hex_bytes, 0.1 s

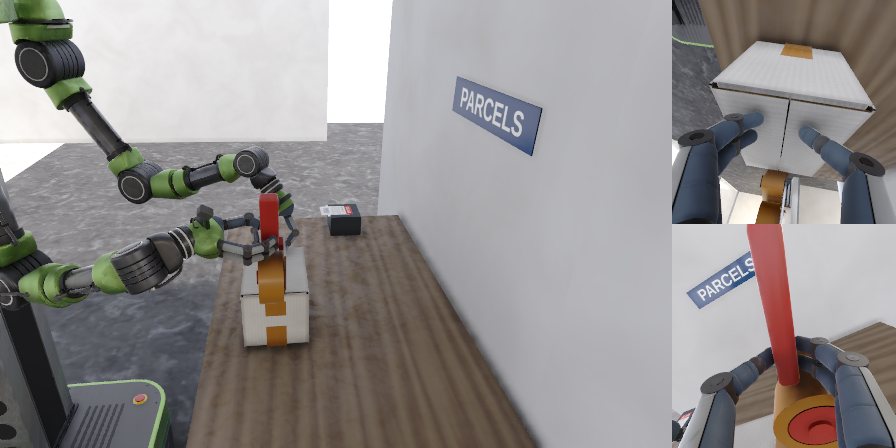R -118 401 774, 99 5 14, 11 37 -92, 16, tips 0 -15 145, 12 17 146, -12 19 146. L -149 578 1052, -4 90 -43, 99 10 13, 40, tips 0 24 142, 12 -30 144, -12 -37 146. Base. Camera 744, 1 43 90, 100 -3 0

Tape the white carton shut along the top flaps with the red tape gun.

80075A7F67F27FB75DFDF80080080080080080080080080080080080080080080089D800800800800800800800800800800800800
